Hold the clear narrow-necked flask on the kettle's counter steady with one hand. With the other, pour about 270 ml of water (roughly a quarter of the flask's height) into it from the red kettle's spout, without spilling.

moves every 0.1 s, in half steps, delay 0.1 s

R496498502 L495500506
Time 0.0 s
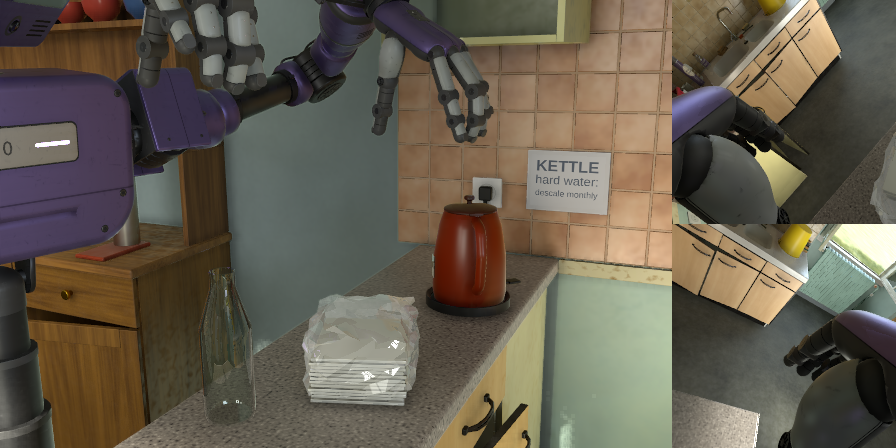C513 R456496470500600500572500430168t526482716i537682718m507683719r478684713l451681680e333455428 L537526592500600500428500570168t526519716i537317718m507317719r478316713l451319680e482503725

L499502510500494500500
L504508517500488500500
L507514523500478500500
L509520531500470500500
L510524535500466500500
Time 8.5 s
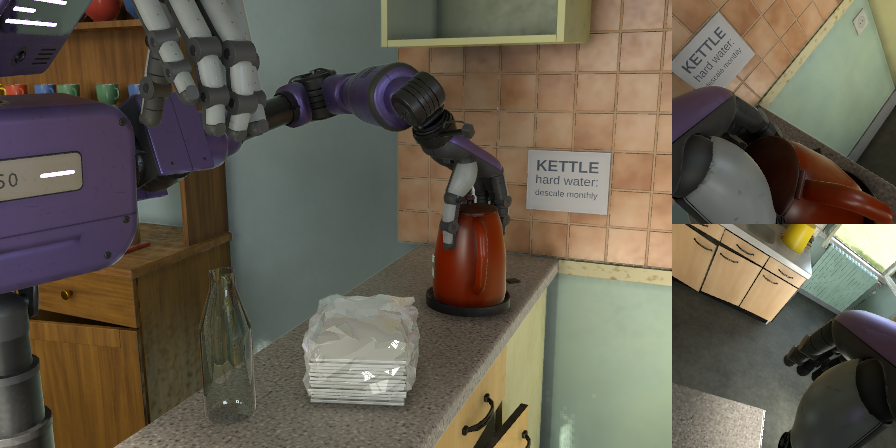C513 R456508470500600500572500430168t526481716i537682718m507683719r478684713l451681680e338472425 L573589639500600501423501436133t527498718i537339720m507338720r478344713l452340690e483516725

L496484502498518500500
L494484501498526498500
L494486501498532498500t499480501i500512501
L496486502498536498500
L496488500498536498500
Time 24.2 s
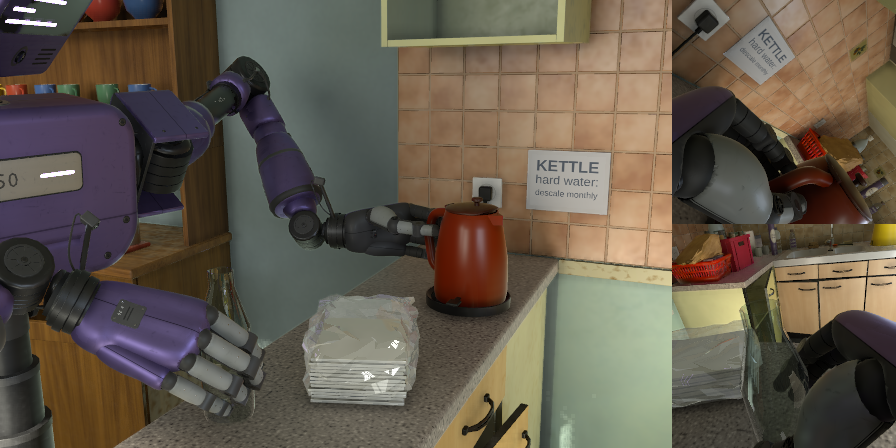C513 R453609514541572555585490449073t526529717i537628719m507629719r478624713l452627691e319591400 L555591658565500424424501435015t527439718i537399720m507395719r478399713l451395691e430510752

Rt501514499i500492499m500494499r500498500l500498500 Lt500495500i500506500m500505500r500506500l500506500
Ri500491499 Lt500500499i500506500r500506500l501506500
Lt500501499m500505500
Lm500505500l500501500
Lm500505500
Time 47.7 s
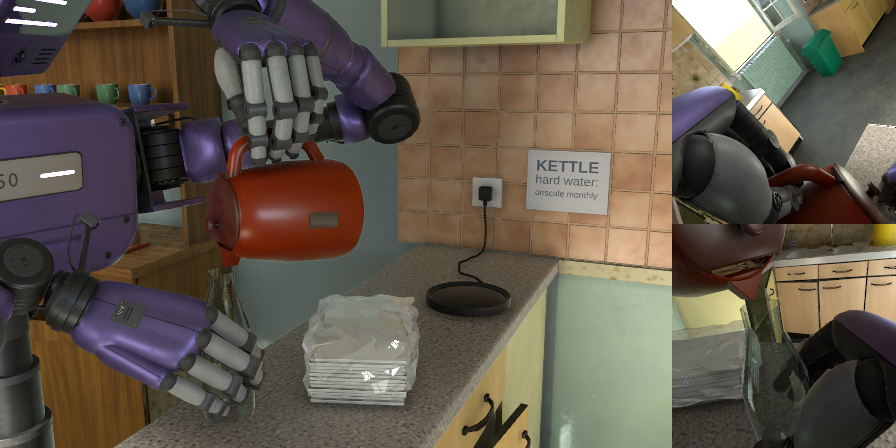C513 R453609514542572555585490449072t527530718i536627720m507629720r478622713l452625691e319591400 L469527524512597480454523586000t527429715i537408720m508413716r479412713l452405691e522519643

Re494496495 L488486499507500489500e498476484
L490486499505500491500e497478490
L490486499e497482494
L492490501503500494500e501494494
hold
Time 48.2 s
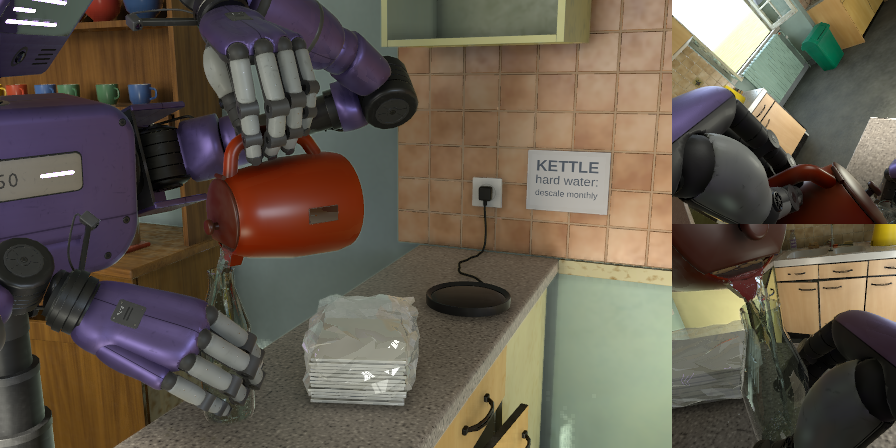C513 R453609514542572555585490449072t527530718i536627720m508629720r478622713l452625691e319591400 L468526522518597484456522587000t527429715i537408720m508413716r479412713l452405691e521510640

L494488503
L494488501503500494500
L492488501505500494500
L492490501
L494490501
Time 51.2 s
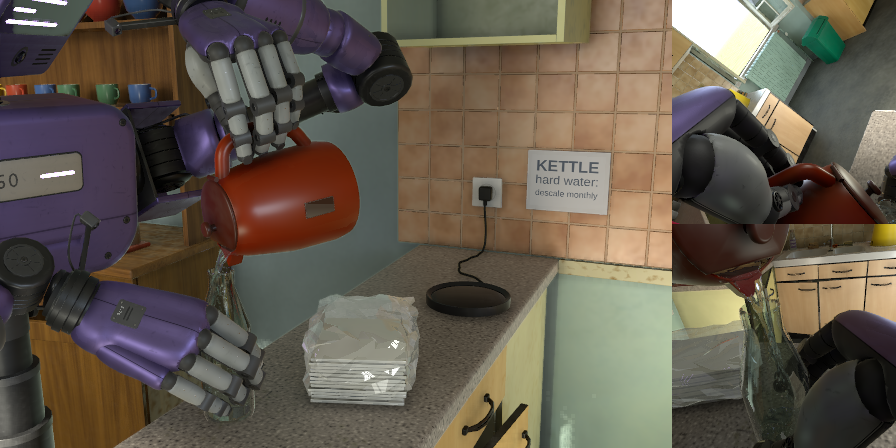C513 R453609514542572555585490449072t527530718i536627720m508629720r478622713l452625691e319591400 L465525520526596489458521588000t527428715i537408720m508413716r479413712l452405691e517498636

L492490501503500494500e500496496
Le503502488
L492490499
L492490501503500494500
L492492501505500494500
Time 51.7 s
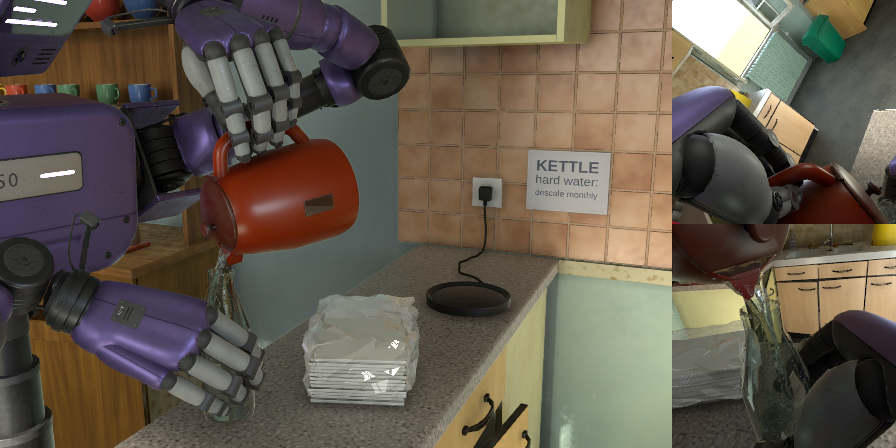C513 R453609514541572555585490449072t526530718i537627719m507629719r478621713l452624691e319591400 L464524520527596490458521588000t527428715i537408720m508413716r479413712l452405691e515495636

L496492502502500498500t500474490
L511496511495500509500
L529500525488500521500
L542502535483500528500
L543500533481500528500
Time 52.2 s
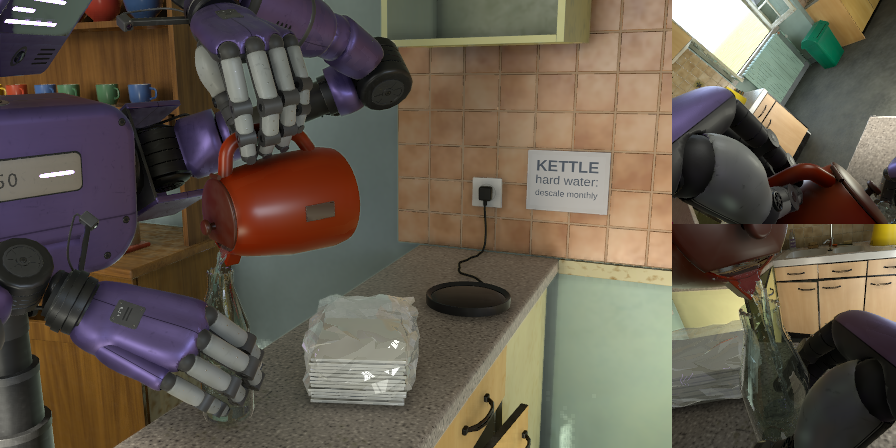C513 R453609514542572555585490449072t526530718i537627719m507629719r478621713l452624691e319591400 L467525522517597484456522587000t527428715i537408720m508413716r479413712l452405691e517501643

L539502531483500526500
L537502528485498522500
L530502523490498517500
L520498516493498509500
L507494509498498502500
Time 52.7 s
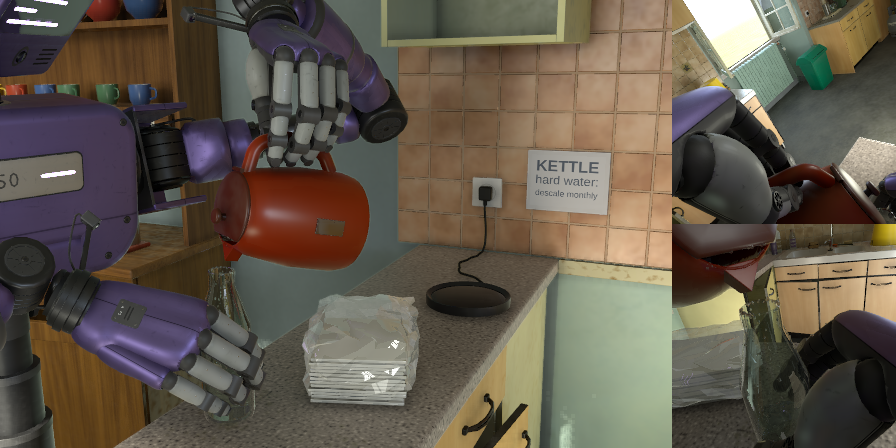C513 R453609514541572555585490449072t526530718i537627719m507629719r478621713l452624691e319591400 L476528528494595470451524584000t527428715i537408720m508413716r479413712l452405691e518522672

hold
hold
hold
hold
hold
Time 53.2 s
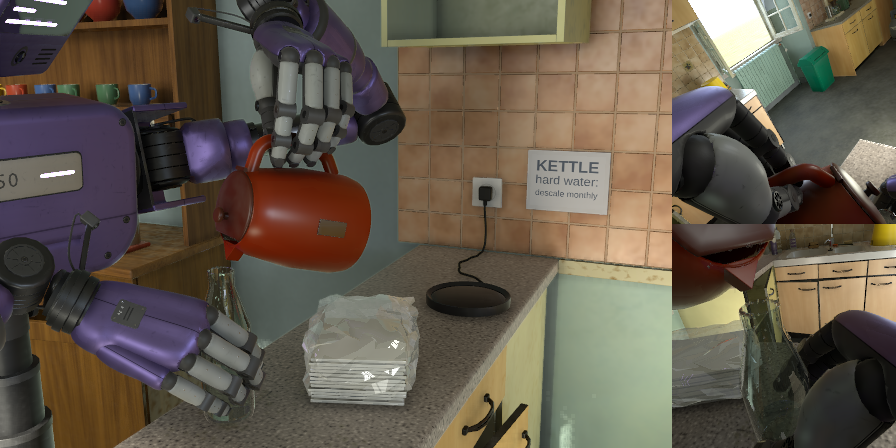C513 R453609514541572555585490449072t526530718i537627719m507629719r478621713l452624691e319591400 L477528528494595469450524583000t527428715i537408720m508413716r479413712l452405691e517524676

hold
hold
hold
hold
hold
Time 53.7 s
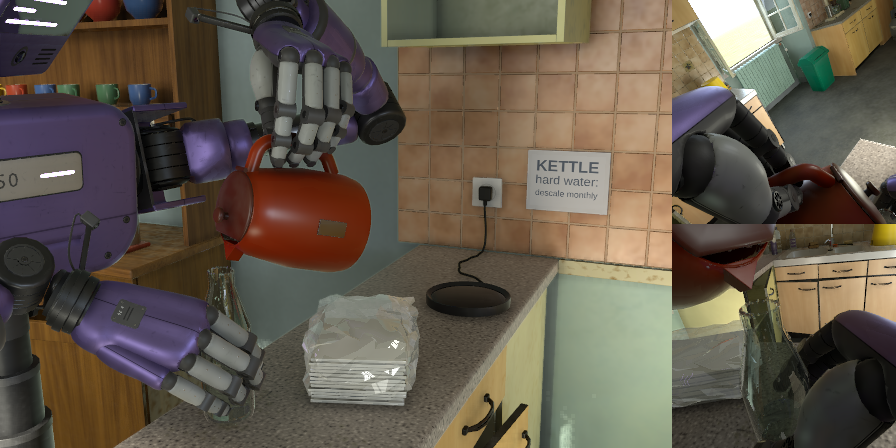C513 R453609514541572555585490449072t526530718i537627719m507629719r478621713l452624691e319591400 L477528528494595469450524583000t527428715i537408720m508413716r479413712l452405691e517524675

hold
hold
hold
hold
hold
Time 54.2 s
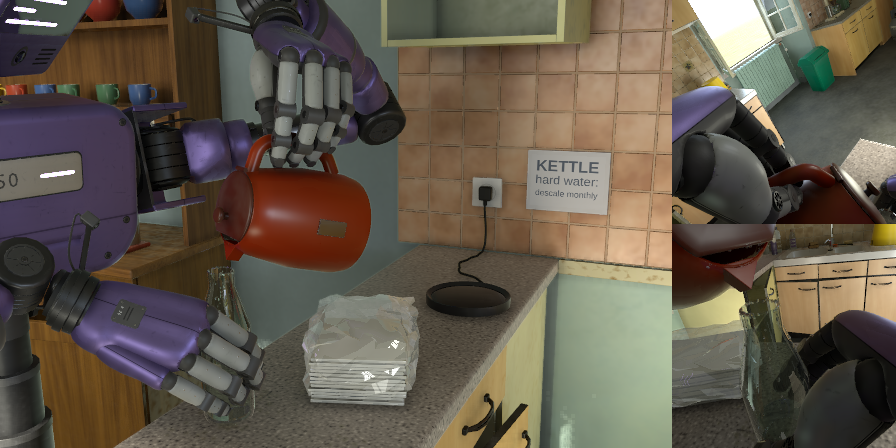C513 R453609514541572555585490449072t526530718i537627719m507629719r478621713l452624691e319591400 L477528528494595469450524583000t527428715i537408720m508413716r479413712l452405691e517524675

hold
hold
hold
hold
hold
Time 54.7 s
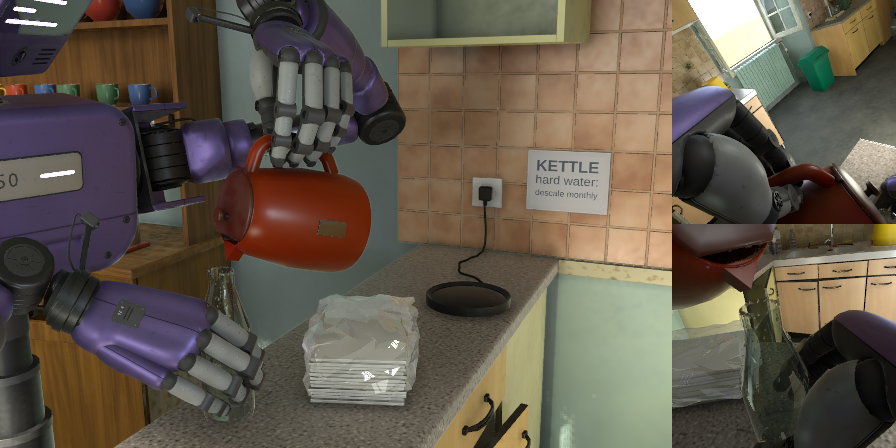C513 R453609514541572555585490449072t526530718i537627719m507629719r478621713l452624691e319591400 L477528528494595469450524583000t527428715i537408720m508413716r479413712l452405691e517524675

hold
hold
hold
hold
hold
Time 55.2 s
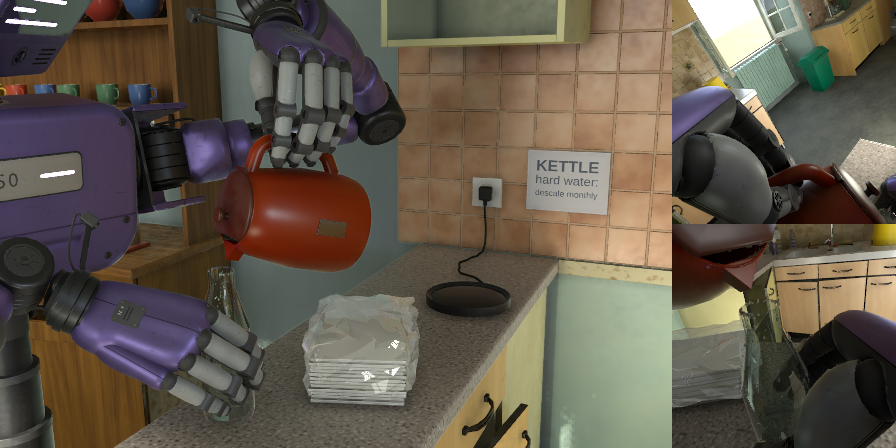C513 R453609514541572555585490449072t526530718i537627719m507629719r478621713l452624691e319591400 L477528528494595469450524583000t527428715i537408720m508413716r479413712l452405691e517524675

hold
hold
hold
Lt499473489r501507496
hold
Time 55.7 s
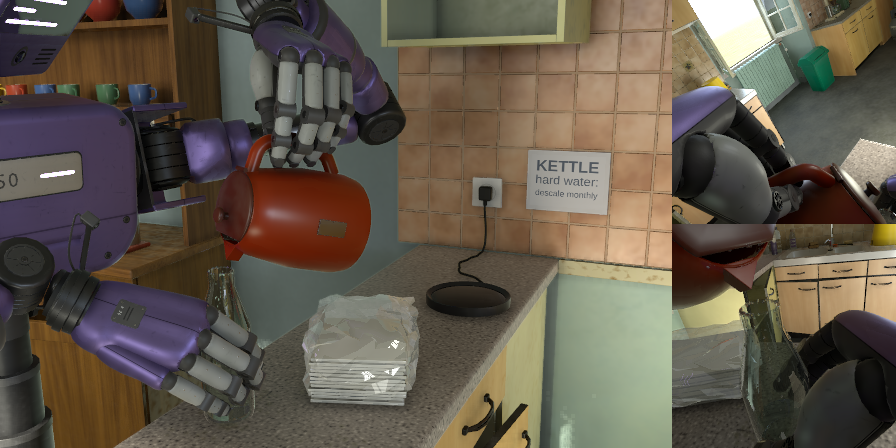C513 R453609514541572555585490449072t526530718i537627719m507629719r478621713l452624691e319591400 L477528528494595469450524583000t527428715i537408720m508413716r479413712l452405691e517524675

hold
hold
hold
hold
hold
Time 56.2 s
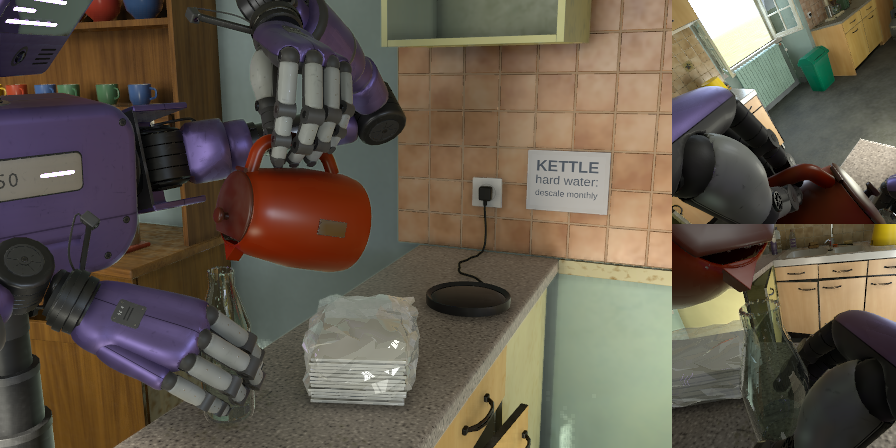C513 R453609514541572555585490449072t526530718i537627719m507629719r478621713l452624691e319591400 L477528528494595469450524583000t527428715i537408720m508413716r479413712l452405691e517524675

hold
hold
hold
hold
hold
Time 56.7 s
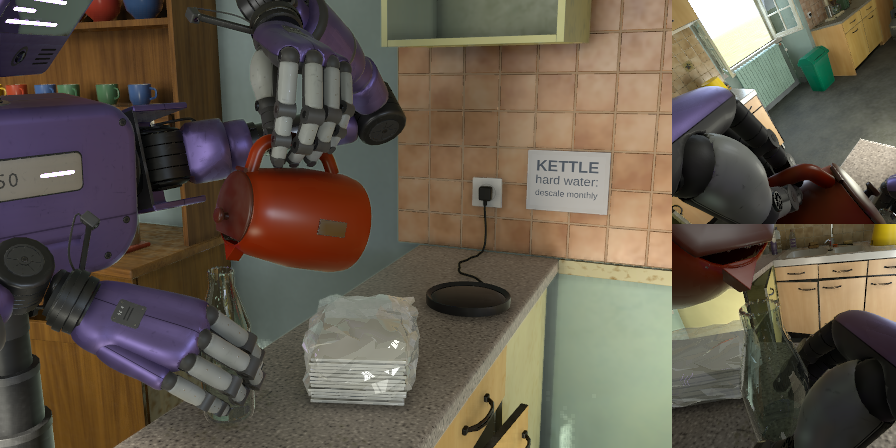C513 R453609514541572555585490449072t526530718i537627719m507629719r478621713l452624691e319591400 L477528528494595469450524583000t527428715i537408720m508413716r479413712l452405691e517524675

hold
hold
hold
hold
hold
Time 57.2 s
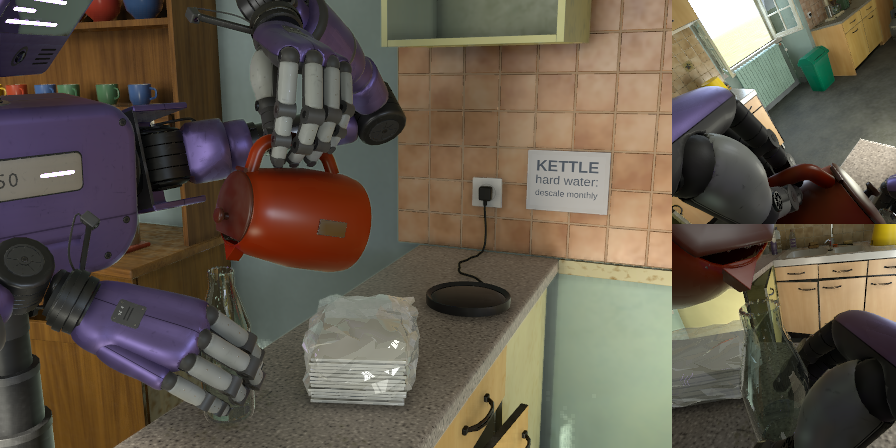C513 R453609514541572555585490449072t526530718i537627719m507629719r478621713l452624691e319591400 L477528528494595469450524583000t527428715i537408720m508413716r479413712l452405691e517524675

hold
hold
hold
hold
hold
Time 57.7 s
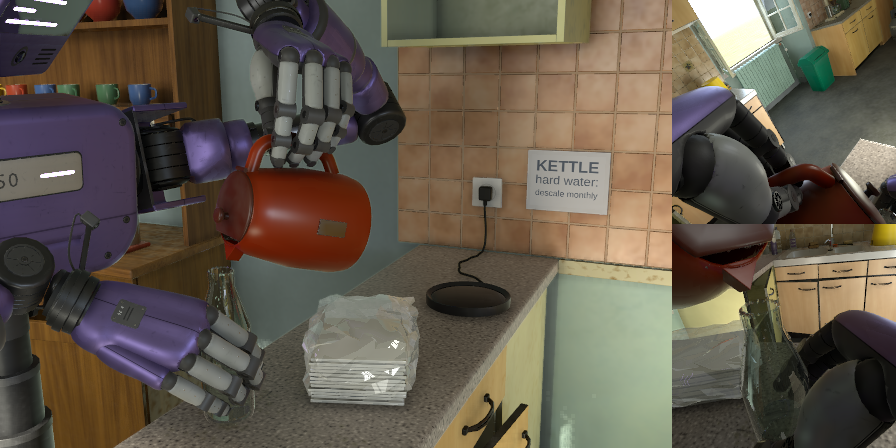C513 R453609514541572555585490449072t526530718i537627719m507629719r478621713l452624691e319591400 L477528528494595469450524583000t527428715i537408720m508413716r479413712l452405691e517524675

hold
hold
hold
hold
hold
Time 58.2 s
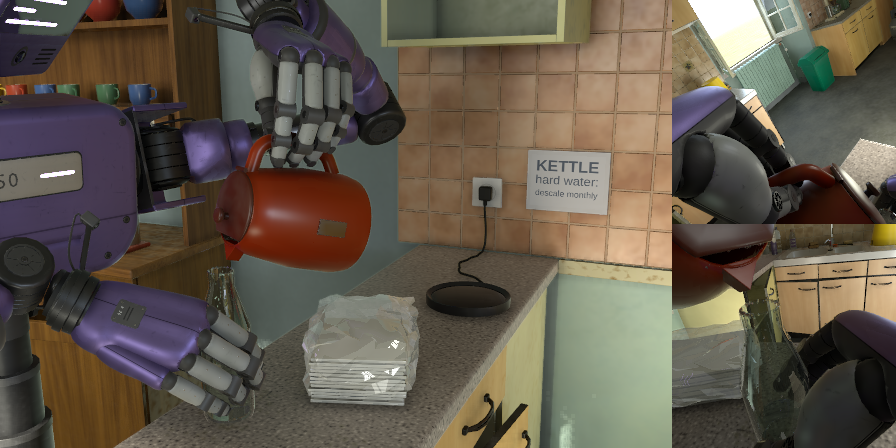C513 R453609514541572555585490449072t526530718i537627719m507629719r478621713l452624691e319591400 L477528528494595469450524583000t527428715i537408720m508413716r479413712l452405691e517524675

Rt501512499i500493499m500495499 L505494509497500506500
Rt500505500i500497500m500498500 L512498515492500513500
Rt500499500i500501500m500501500r500501500l500501500 L523500525485500522500i498518493r501506497
Rt500498500i500502500m500502500r500502500l500502500 L531502532481500528500
Rt500497500i500503500m500503500r500504500l500504500 L534508538479498530500
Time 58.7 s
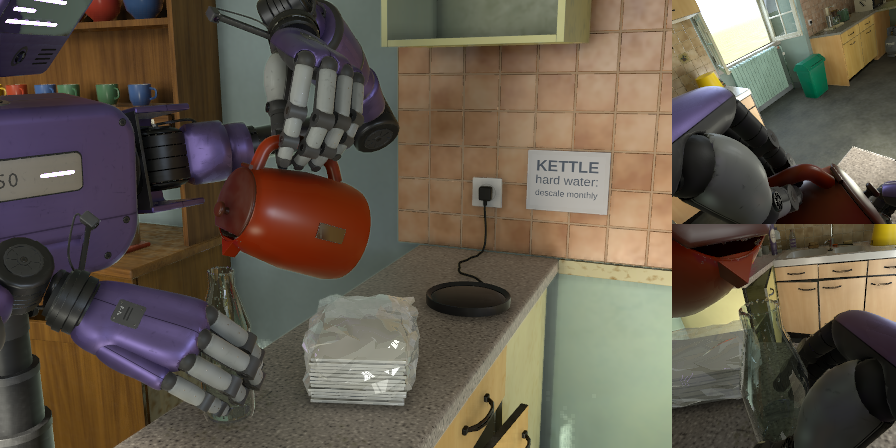C513 R453609514541572556585490449074t526529718i537628720m507629720r478621713l452624691e319591400 L479529530485592464448524582000t526428715i537408720m508413716r479413712l452405691e514529685

Rt500496500i500504500m500504500r500505500l500505500 L535514544479496530500
Rt500491500i500512500m500512500r500518500l500518500 L537516550481492528500
Rt500485500i500519500m500518500r500520501l500528500 L540514557481488526500
Rt500479500i500524500m500523500r500523501l501525499 L543510563483484522500
Rt500476500i500525500m500524500r500526500l501519496 L546506570484482520500
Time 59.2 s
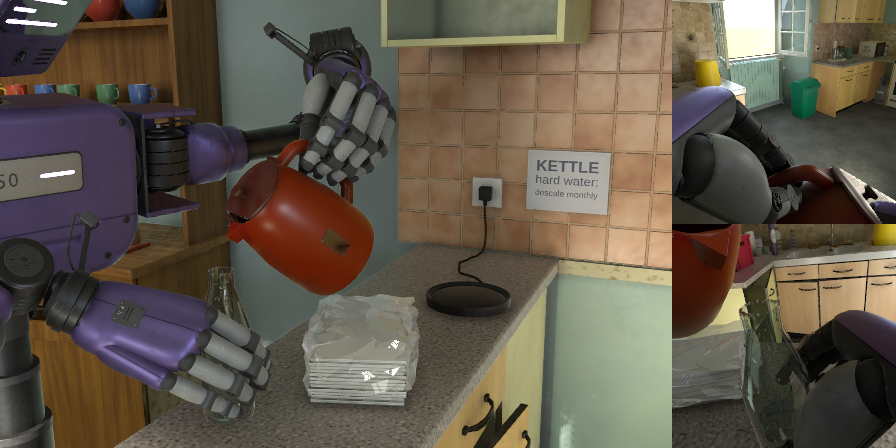C513 R453609514541572556585490449105t526515718i537646720m507647720r478643714l451652692e319591400 L489534541462574445438524575000t526428715i536408720m508413716r479413711l452404691e493538719

Rt500483500i500519500m500519500r500525499l500515495 L552506574486480519500e424502568
Rm500511499l499512495 L561504579486476519500e425504558
R494496497 L569502580486474517500t501473489r501504498l501501500e430502548
R485490486500498500500 L574502579488474515500
R477482469500496500500 L574502573488474513500
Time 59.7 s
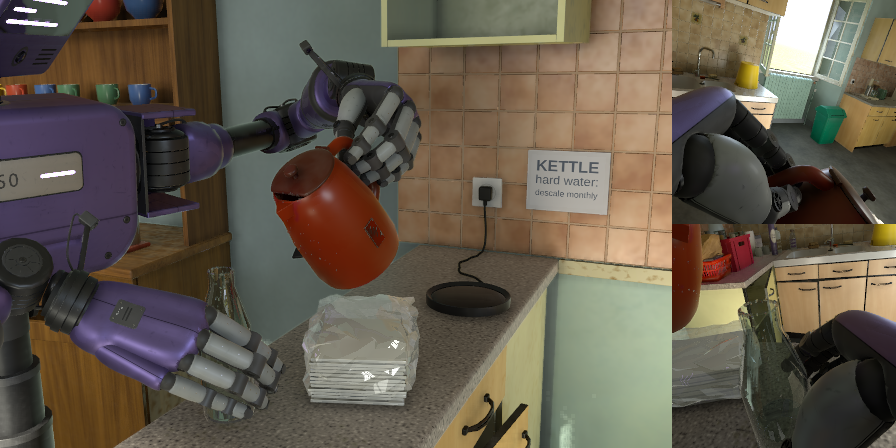C513 R452609513541572556585490449150t526494718i537670720m507670719r478670713l452669686e318591400 L506535560464556426420522556000t525428715i536407720m508413716r479414711l452404691e463539743

R469476452500494500500 L575504567489474511500
R464466446500492500500 L575504565489472509500
R462462445500490500500 L575506567489472509500r500502499l502503499e475484511
R466458446500490500500 L572508571489472507500e477478507
R470456446500492500500 L570512572489470507500e475460505
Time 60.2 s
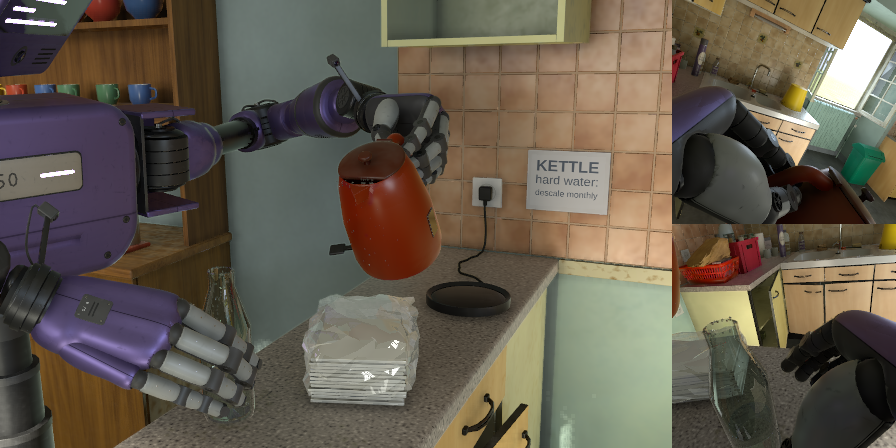C513 R444602500537572558589490456150t526494718i537670720m507670719r478671713l452668686e302580391 L529537577480543412407520531000t525428715i536407720m508413716r479414711l452403691e444539752

R475458455500494500500 L557512563489472507500e482444500
R483470472500496500500 L533504542492480503500e496442496
R492482485500498500500 L517500528496488502500e507440493
R495486489500498500500 L513500524498490502500e513436489
R493486491500498500500 L513502528498490502500e511434489
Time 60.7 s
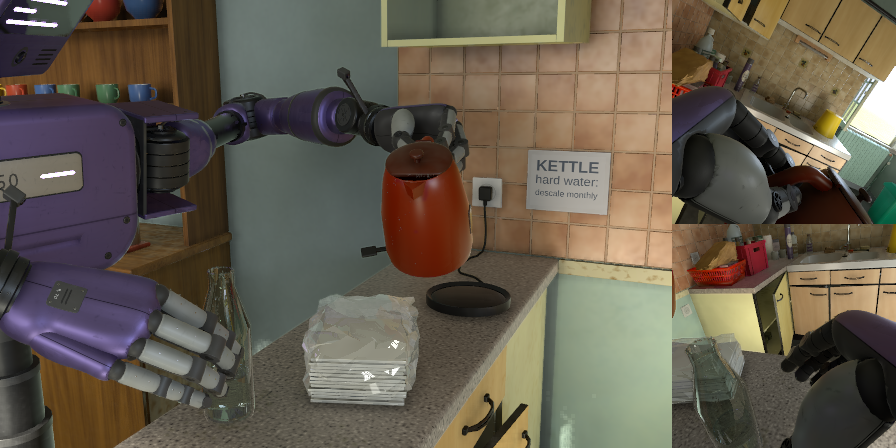C513 R439594491534572561591490460150t526494718i537670720m507670719r478671713l452668686e289570386 L543540589496535407402519512000t525428715i536407720m508413716r479415710l452403691e432533756

R491484491500498500500 L513500530496492502500e514428485
R491486487 L513500528494492501500e514414481
R493484487500498500500 L513498526494492503500t502474489r500500501
R493486491 L511500527494492503500
R495486493498498500500 L513502532492490501500e519368460
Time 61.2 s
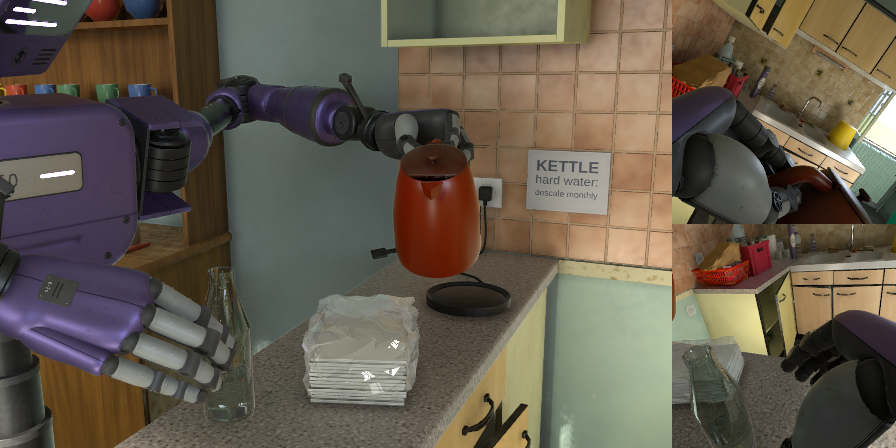C513 R438590488532572562592491462150t526494718i537670720m507670719r478671713l452668686e285566385 L547542594503532405402518503000t525428715i536407720m508413716r479415711l452403691e427521755

R493488493 L512508534494488501500e523386460
R493490491 L514508534492488503500e530420465
R495488493500498498500 L516506536492488503500e531442471
R496488496 L516510538492486503500e533450474
R496492500 L520520555488480501500e534442470
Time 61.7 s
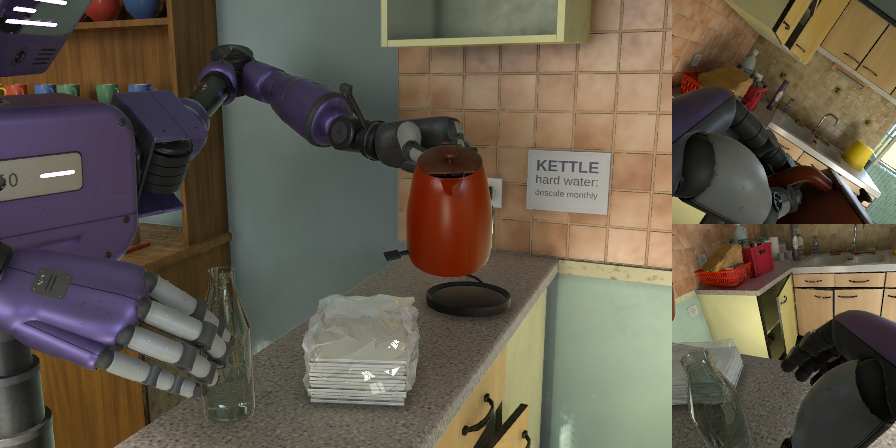C513 R437587485532572562593490464150t526494718i537670720m507670719r478671713l452668686e282563384 L553545602514527405402517491000t525428715i536407720m508413716r479415711l452403691e424501750

L524532575486472500500e536448468
L520542589484468500500
L512544588482468500500
L506548585480470500500
L501552581480472498500
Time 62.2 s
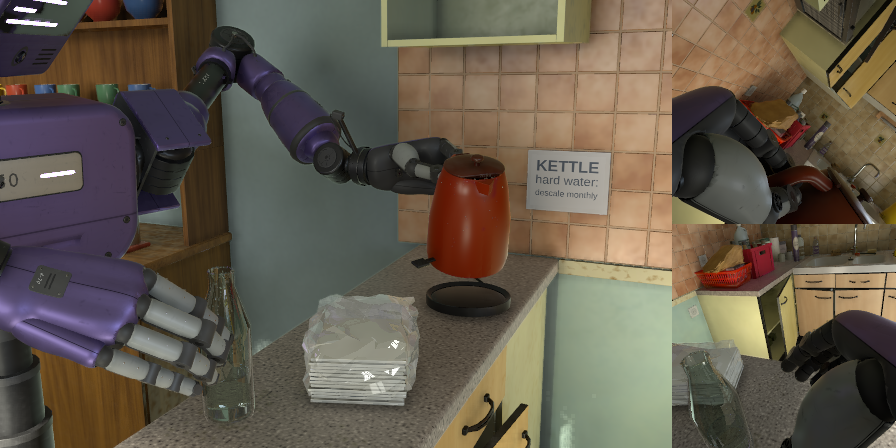C513 R437587485532572562593490464150t526494718i537670720m507670719r478671713l452668686e282563384 L560555624542514410410515460000t525428715i536407720m508413716r479415711l452403691e423490746

L495558580482472496500
L489560577480472496500t503473490r500499501l502503499
L484562573481474494500
L483562564481476492500
L486558555483478492500
